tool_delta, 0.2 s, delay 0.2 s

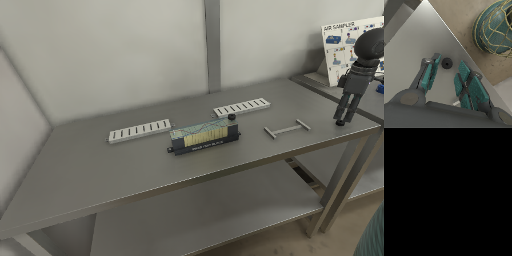R 513 402 597, 0 100 0, -67 0 -75, 40. Base. Camera 457, -5 57 82, 100 10 0

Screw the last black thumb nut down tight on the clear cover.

R501498526 B500500500
